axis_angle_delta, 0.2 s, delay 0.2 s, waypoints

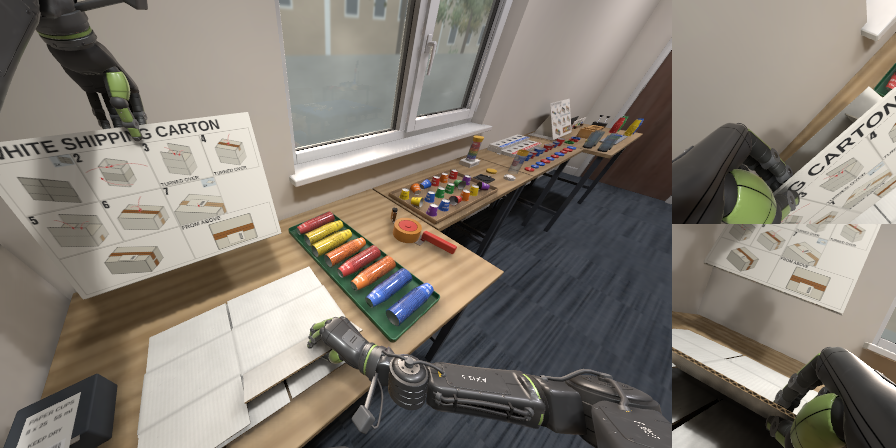R 356 26 66, 28 59 -76, 66 46 60, 0, tips 17 36 123, 20 49 125, 8 50 124, -12 50 122, -27 48 109. L 577 330 492, -27 -8 -96, -91 -29 28, 0, tips 15 -38 123, 21 -50 125, 4 -50 125, -13 -48 122, -27 -48 109. Base. Head -5 38. Camera 110 -6 618, 79 -6 -61, -8 -100 0

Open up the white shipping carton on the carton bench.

right position: -0.1 -0.1 0.0; rotation: -0.17 0.91 0.39 0.5; thumb: 0.2 3.1 -1.5; index: -0.1 -2.1 -1.1; middle: -0.3 -1.2 -0.7; ring: 0.0 -0.1 -0.1; little: 0.0 0.0 0.0
left position: 0.5 1.1 -0.7; rotation: -0.38 0.92 0.09 0.1; thumb: 0.2 -3.2 -1.7; index: -0.2 2.6 -1.6; middle: 0.1 0.3 -0.2; ring: 0.1 0.5 -0.3; little: -0.1 -0.1 0.1
base: 0.0 0.0 0.0
head: -0.9 0.0
